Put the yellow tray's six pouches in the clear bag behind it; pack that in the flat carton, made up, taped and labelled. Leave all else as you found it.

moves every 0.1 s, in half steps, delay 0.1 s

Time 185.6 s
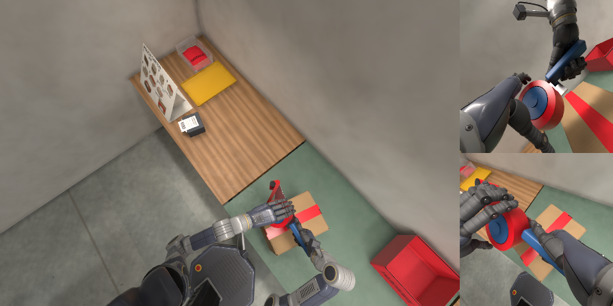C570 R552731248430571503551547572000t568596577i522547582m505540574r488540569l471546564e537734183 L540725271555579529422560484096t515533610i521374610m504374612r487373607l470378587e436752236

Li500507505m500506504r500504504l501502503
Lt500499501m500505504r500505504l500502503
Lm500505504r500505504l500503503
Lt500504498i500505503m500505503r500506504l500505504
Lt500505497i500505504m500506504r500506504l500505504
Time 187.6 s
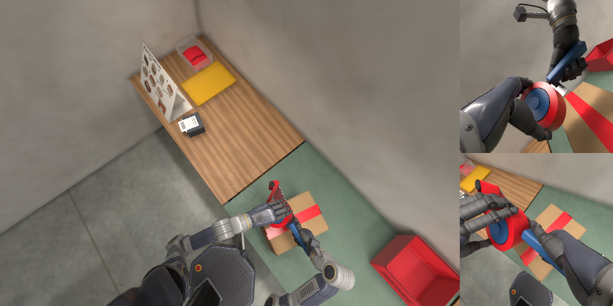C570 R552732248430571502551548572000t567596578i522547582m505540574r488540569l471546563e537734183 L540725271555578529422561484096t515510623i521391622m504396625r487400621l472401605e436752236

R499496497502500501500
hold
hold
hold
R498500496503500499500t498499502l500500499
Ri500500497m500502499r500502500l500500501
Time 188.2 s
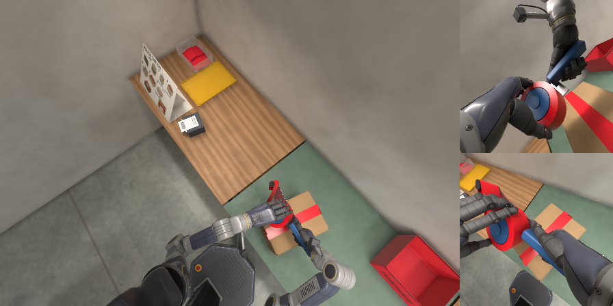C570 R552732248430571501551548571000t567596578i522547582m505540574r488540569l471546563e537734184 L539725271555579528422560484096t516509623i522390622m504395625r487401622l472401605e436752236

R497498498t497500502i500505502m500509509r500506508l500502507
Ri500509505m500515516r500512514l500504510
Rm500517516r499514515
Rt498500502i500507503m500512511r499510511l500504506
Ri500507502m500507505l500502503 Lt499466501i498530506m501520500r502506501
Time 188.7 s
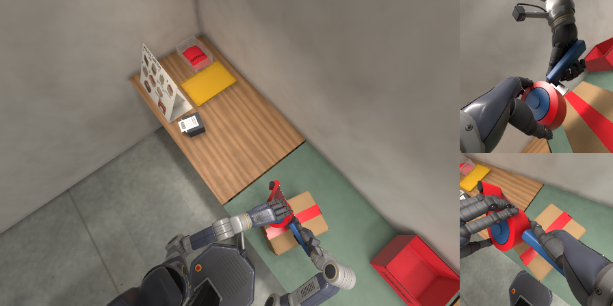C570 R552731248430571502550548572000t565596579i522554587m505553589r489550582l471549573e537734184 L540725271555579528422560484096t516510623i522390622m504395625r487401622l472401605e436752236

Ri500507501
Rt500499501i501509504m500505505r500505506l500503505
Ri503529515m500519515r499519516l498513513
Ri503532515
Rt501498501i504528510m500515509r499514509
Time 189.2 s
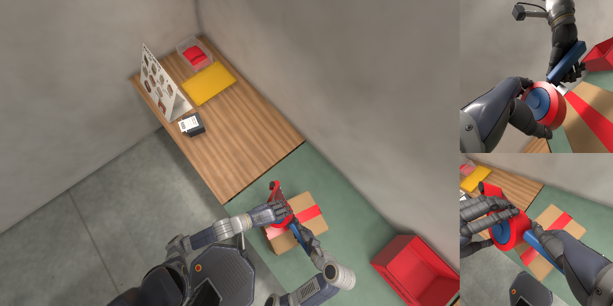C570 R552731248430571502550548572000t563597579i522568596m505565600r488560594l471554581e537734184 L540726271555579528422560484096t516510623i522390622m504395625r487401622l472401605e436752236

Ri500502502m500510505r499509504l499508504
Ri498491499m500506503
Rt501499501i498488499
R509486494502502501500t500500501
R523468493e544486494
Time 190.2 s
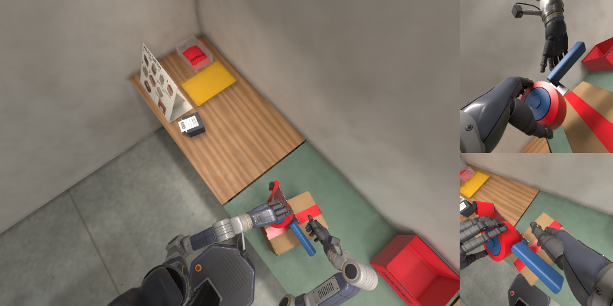C570 R566723251429571503551548572000t565595580i523580605m505584611r487578605l468569591e550725186 L540725271554579529422560484096t517509623i522390622m503395625r487401622l472401605e436752236

R566466522 Lt495468501
R544478513
R516490501
hold
hold
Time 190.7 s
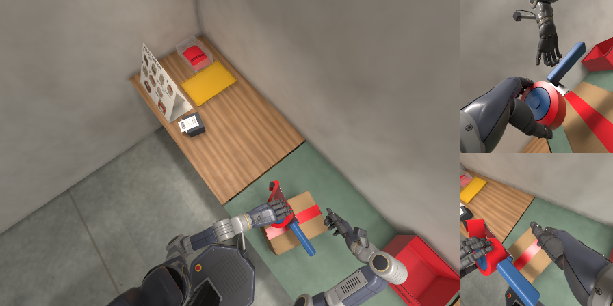C570 R580716256429571503551548572000t565595580i523580605m505584611r487578605l468569591e559712189 L540725271554579529422560484096t516509623i522390622m503395625r487401622l472401605e436752236

hold
hold
R498500499
hold
hold
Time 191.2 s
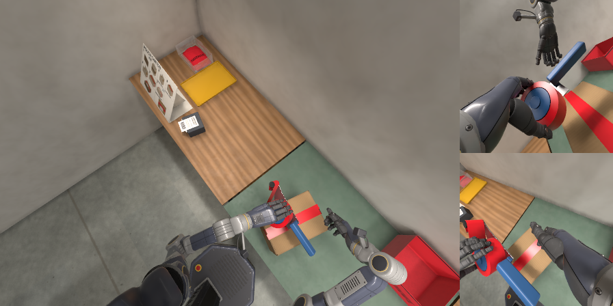C570 R580716256430571503551547572000t565595580i523580605m505584611r487578605l468569591e559712189 L540725271554579529422560484096t516509623i522390622m503395625r487401622l472401605e436752236

L467500531495496504500t495468501r504506501
L438506565491492511500
L426508581490492513500
L425506579490492513500
L427506577489492514500e454468544
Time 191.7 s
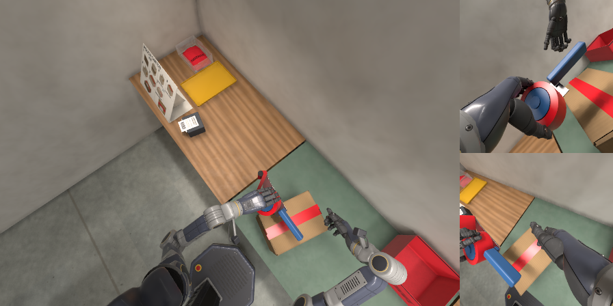C570 R580716256430571503551547572000t565595580i523580605m505584611r487578605l468569591e559712189 L527728285546585526418552476096t515509623i522390622m503395625r488400622l472401605e430749241

L429506576489492514500e456464544
L431506577490492513500e462464538
L429506576490492513500e466464536
L429506576490492513500e471464536
L429506576490492513500e473462535
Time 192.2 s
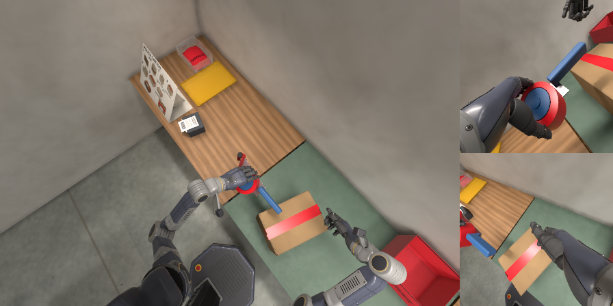C570 R580716256430571503551547572000t565595580i523580605m505584611r487578605l468569591e559712189 L507731308533592520414538465096t515509623i522390622m503395625r488400622l472401605e419740251

L429508576490490513500e477460537
L431508577492490514500
L431506577492492514500
L430506574489492514500
L430506574489492514500t497469501i496530506m502521500e491450541
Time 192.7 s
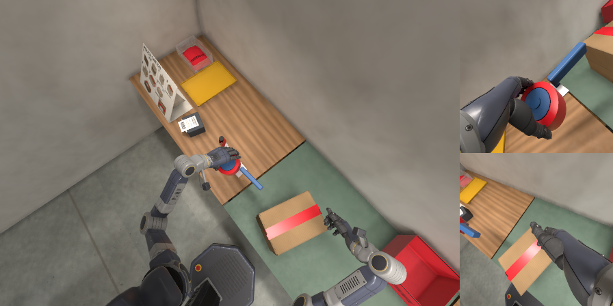C570 R580716256430571503551547572000t565595580i523580605m505584611r487578605l468569591e559712189 L487734330519597512413523455096t514509623i522390622m503395625r488400622l472401605e413730260

L432506576492492514500e494448541
L433510574492492514500e502452539
L437516567492492514500e507456537
L450530554494494510500
L461548540496494507500
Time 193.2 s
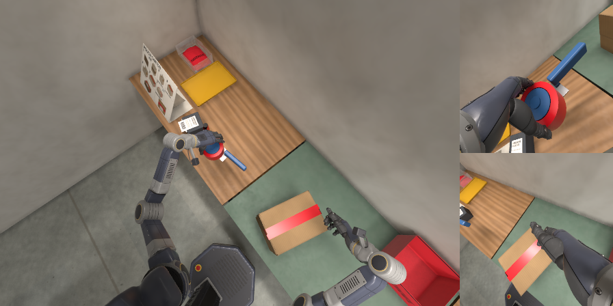C570 R579716256430571503551547572000t565595580i523580605m505584611r487578605l468569591e559712189 L469739351506600503415506448096t515509623i522390622m504395625r488400622l472401605e412717271

L475568525498496503500t498470501i495530506
L486584510
L494596501
L499602497e517530487
L500602496
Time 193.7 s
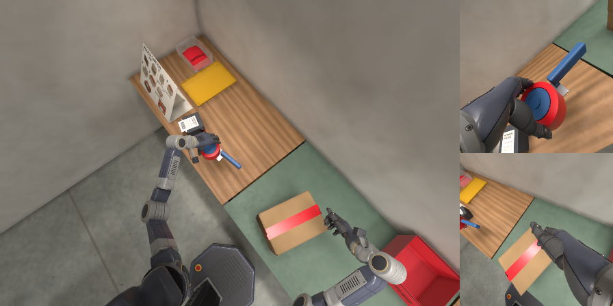C570 R580716256430571503551547572000t565595580i523580605m505584611r487578605l468569591e559712189 L464763356503600501416503446096t515509623i521390622m504395625r488400622l472401605e417721271

L500600496
L500602496
L500600496
L500596496
L500588496
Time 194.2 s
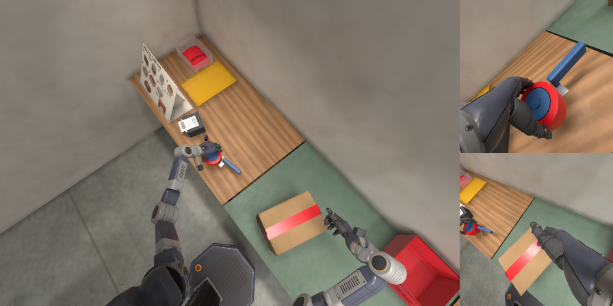C570 R580716256430571503551547572000t565595580i523580605m505584611r487578605l468569591e559712189 L464793356503600501416503446096t515509623i521390622m504395625r488400622l472401605e425728269

L500556496
L499522497502500501500
L499506497
L500506496
hold
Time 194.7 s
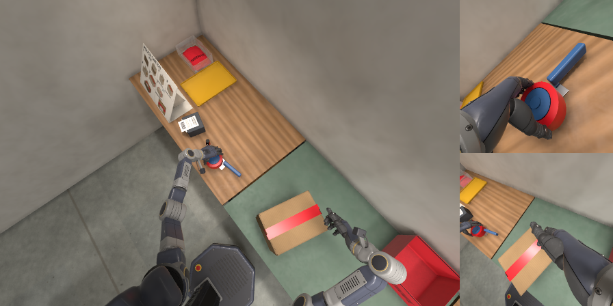C570 R580716256430571503551547572000t565595580i523580605m505584611r487578605l468569591e559712189 L464805356503600501416503446096t515509623i521390622m504395625r488400622l472401605e432728272

L499502494
hold
hold
L499498497500500500500
hold
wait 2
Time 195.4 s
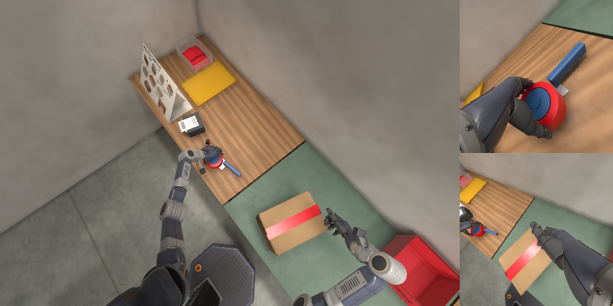C570 R580716256430571503551547572000t565595580i523580605m505584611r487578605l468569591e559712189 L464805357503600502416504446096t515509623i521390622m504395625r488400622l472401605e433728272

L499498497500500500500
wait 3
R500500493503498499500
R505500470510490495500
R510502445516484489500 Lt499478502i497522505m501516500r502506501
R513504433520480487500 Lt499493502i499507503m501505501r501502500
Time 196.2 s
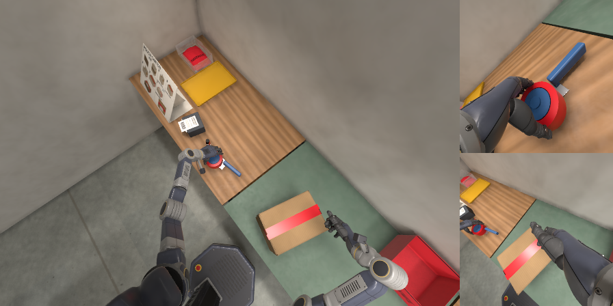C570 R580716252432573504549542577000t565595580i523580605m505584611r487578605l468569591e559714187 L464805357503600502416504446096t515509623i521390622m504395625r488400622l472401605e433728272

R514502431522478488500 L500490496t500501500i500499500m500499500r500499500l500499500
R513502433519478488500 L501452494498500499500t500502500i500499499m500498499r500498500l500498499
R512502432519478488500e517528457 L500412493t500501500i500496497m500496498r500497500l500497498
R511502429521478489500e526528443 L501398487499506497500t500503499i500495496m500495497r500494499l500495497
R514504429521478489500e527526437 L508404479499514494500t500510495i500488492m500488492r500485493l499485490
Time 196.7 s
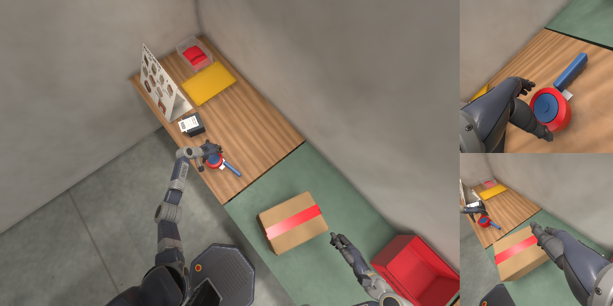C570 R584718234441580506535520591000t565595580i523580605m505584611r487578605l468569591e561724177 L464793356504600502416504447096t516513623i521389622m503392624r488397622l473400605e427729269

R516504432519478488500e524522439 L520416472497532489500t501517490i500482485m500482487r500482490l498481486
R514506436519478488500e517520442 L527430465495550481500t502516490i500485488m501488492
R511512441519478488500e509520447 L530438460496558476500t501510493i500492492m501493495r500491494
R511516444519478488500e504520451 L533442455496560476500i500501500r500494496l500496496
R509520447522478488500e500520451 L539450449498560477500l499496496
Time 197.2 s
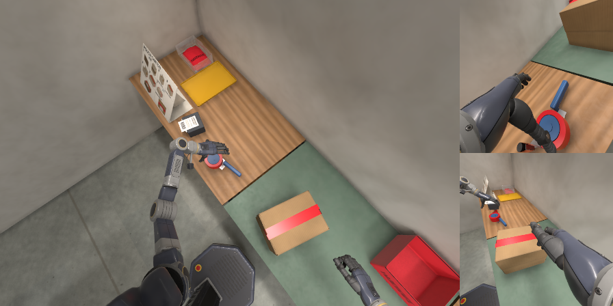C570 R588720217449586510516498599000t565595580i523580605m505584611r487578605l468569591e566731160 L471772347518598495403517483096t517531612i521372609m504375613r488378611l471383592e424724272

R509526451522478488500e497520451 L545456443497556479500t498497501i500506504m500503502r500501500l500498498
R509532456522478488500e495520452 L549466436496542483500i500503502m500501501
R508538460522476488500e492518455 L551476433497530489500t499490505i500505502m500503501r500505504l501503503
R505542465522476488500e490518459 L554484428497526489500t500496503i500502502m500502502r500503503
R502546471522478488500e488516459 L558488425497526489500t500492504i500505502m500503501r500504503l501504504
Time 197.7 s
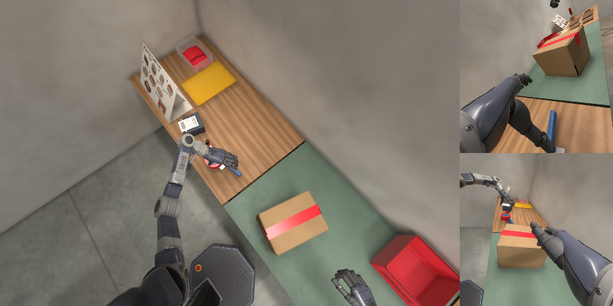C570 R591729205457589518493477597000t565595580i523580605m505584611r487578605l468569591e564737147 L484763330528595483408531523096t515526615i521379614m504377614r488379612l471382591e429722275

R504550474522478488500e488514459 L559494424497526489500t500503498i500500501m500501502r500503502l500503503
R505554477521476485500e490510459 L560494422497526489500t500501500i500503503m500504504r500505503l500505504
R502556478521476485500e492508460 L560494422497526489500t500500501i500501502m500503503r500504503
R502556478523476486500e493506470 L559494424499526490500i500505503m500505503r500504503l500505504
R502556478523476486500e492506479 L559496424498526492500t500496502i500506504m500505504r500504503
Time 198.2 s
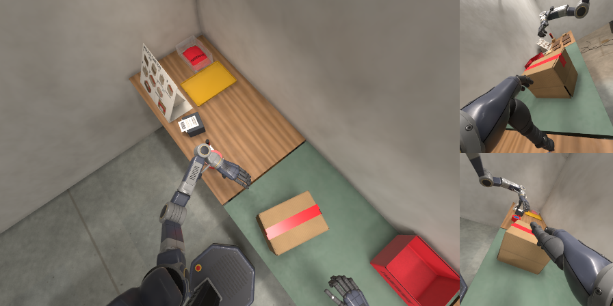C570 R592744200464589528468460586000t565595580i523580605m505584611r487578605l468569591e561741135 L501761309532591474420540545096t515524617i521382617m504382618r488385616l472388597e432731270

R502556478522478488500e497502479 L559494424496526491500t500493504m500505503r500505503l500505503
R504556479522478488500e501500484 L559494424497526489500t500496502i500504503m500505503l500503502
R503552480520478487500e501498494 L559494424499524490500t500494503i500506503m500506503r500505503l500504503
R500532488512486491500 L559496424499524490500t500495503i500507504r500504502
R499510494 L554496428497524489500m500505503
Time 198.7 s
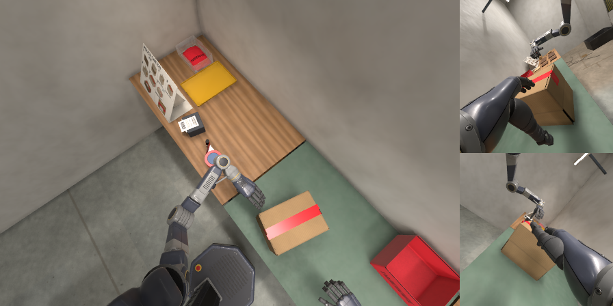C570 R593759195468587538446450568000t565595580i523580605m505584611r487578605l468569591e559742130 L517760288532588465437547562096t515517621i521390622m504390623r488391621l472394601e439736266

L532496456497514493500t500496502m500501501
L508498486499504497500t500491502i500505502m500504501
Lt500499500i501500500m500501500
Lt500501500i500499500
hold
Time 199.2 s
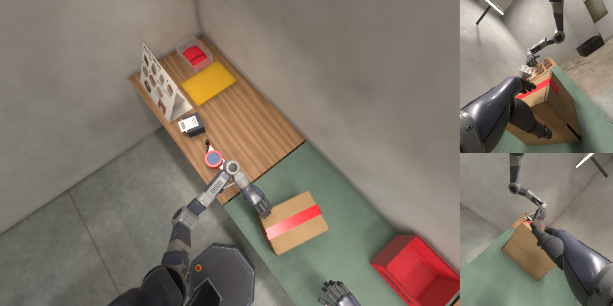C570 R593760195468587539445450567000t565595580i523580605m505584611r487578605l468569591e559742130 L523759280532587461445550567096t515509623i521396625m504394625r488393621l472395602e444737265

L498498499
L498498499
L497498501
hold
hold
L498500499
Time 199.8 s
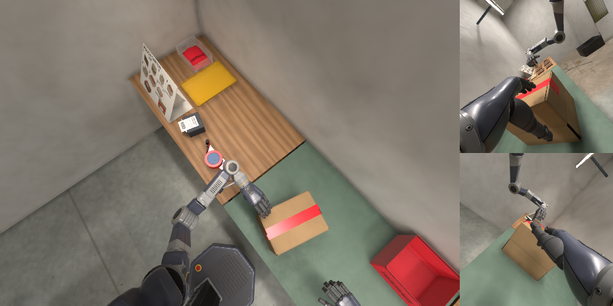C570 R593760195468587539445450567000t565595580i523580605m505584611r487578605l468569591e559742130 L523759280532586461445550567096t515512623i521394624m504394625r488393621l472395602e444737265

hold
Rt503498501i500502501
Rt516476512i499513506m500507502r500503502l500501501
Rt514440529i499531508m500519502r500512504l500509506
Rt488409535i498540502m499535500r500533505l501530508
Rt446397519i498535495m499533496r501539502l502546499
Rt437423500i499519494m499526495r501532498l502542489
